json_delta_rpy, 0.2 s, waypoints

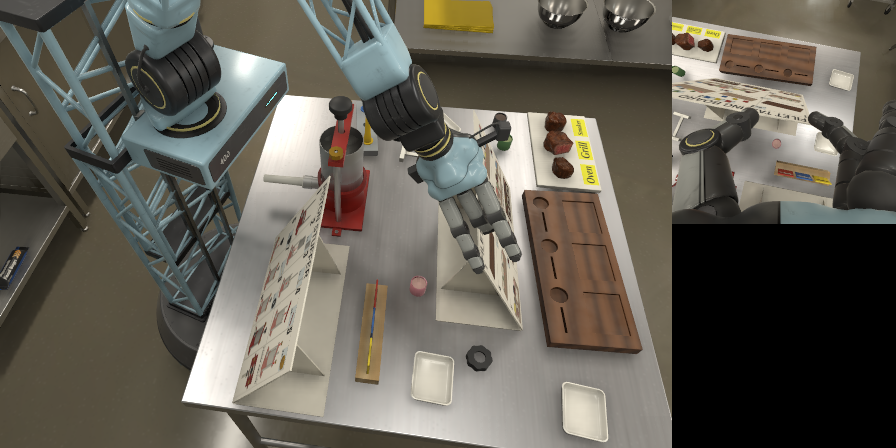R 697 -16 363, 53 25 -81, 41 -91 -1, 68, tips 0 -47 176, 30 124 157, 0 44 178, -30 125 157. Base. Camera 688 -593 1024, -26 53 -81, 91 41 -2

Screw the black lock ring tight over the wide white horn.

{"arm": {"position": {"x": 20.5, "y": -26.0, "z": -6.8}, "rotation": {"roll": -2.3, "pitch": 4.5, "yaw": -2.0}, "thumb": {"thumb_x": 0.0, "thumb_y": -0.7, "thumb_z": 0.0}, "index": {"index_x": 0.0, "index_y": -0.4, "index_z": 0.6}, "middle": {"middle_x": 0.0, "middle_y": 0.1, "middle_z": -0.1}, "ring": {"ring_x": 0.0, "ring_y": -0.6, "ring_z": 0.3}}, "base": {"forward": -0.1, "left": 0.0, "turn_left": 0.0}}
